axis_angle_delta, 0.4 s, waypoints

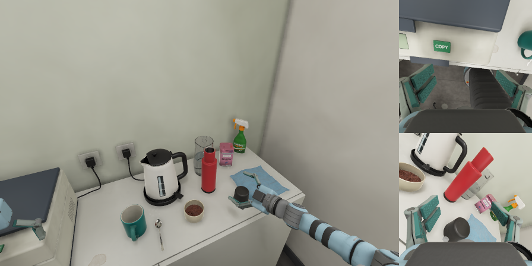R 457 -477 142, 97 8 -25, 22 -74 64, 106. L 552 212 229, 0 0 -100, 0 -100 0, 120. Camera 96 -49 706, 72 -47 -50, -54 -84 0

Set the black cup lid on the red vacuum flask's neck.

right position: -0.4 -1.2 -3.3; rotation: 0.58 0.38 -0.72 33.0
left position: 0.0 0.0 0.0
